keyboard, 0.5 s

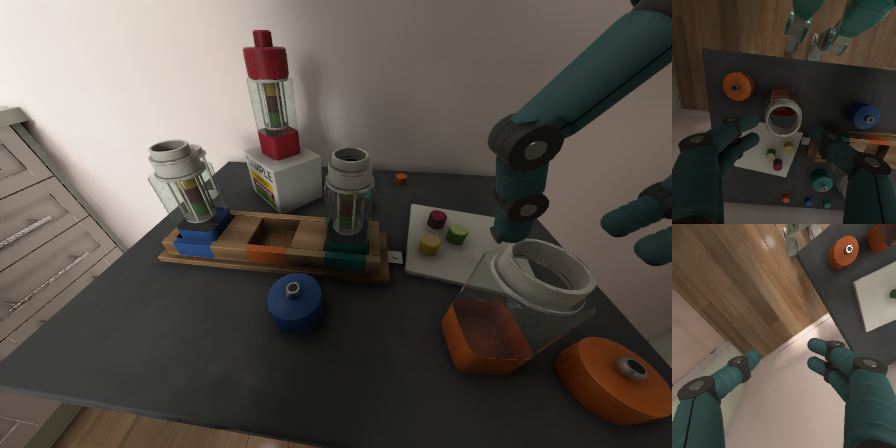R 455 14 76, -2 100 3, -76 -4 65, 51, tips 0 -35 145, 12 34 147, -12 34 146. L 141 81 98, 0 100 0, -100 0 7, 55, tips 0 37 145, 12 -35 147, -12 -35 147. Base. Head 20 40. Camera 244, 0 64 77, 100 0 0

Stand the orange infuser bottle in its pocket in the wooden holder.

L> a1 f10 k1
